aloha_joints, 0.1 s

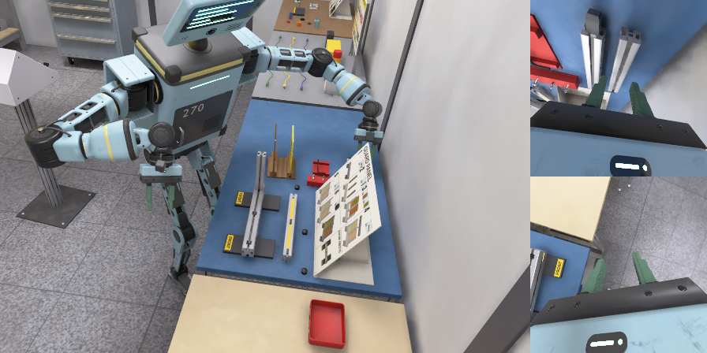R joints 95 75 -72 135 -117 102 74, 407 -386 229, 33 -34 -88, -36 -91 21, 48. L joints 95 68 -97 68 122 -52 115, 543 502 71, 32 -39 -86, 77 64 0, 41. Torso joints 462. Base. Camera 1202 -784 1043, -54 56 -63, 68 73 6
[1.663, 1.195, -1.697, 1.194, 2.130, -0.915, 2.007, 0.37, 1.661, 1.301, -1.248, 2.356, -2.046, 1.788, 1.299, 0.43, 0.462, 0.000, 0.000, 0.000]

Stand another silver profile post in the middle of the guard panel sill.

[1.647, 1.187, -1.694, 1.182, 2.137, -0.906, 1.994, 0.37, 1.661, 1.301, -1.248, 2.356, -2.046, 1.788, 1.299, 0.43, 0.462, 0.000, 0.000, 0.000]
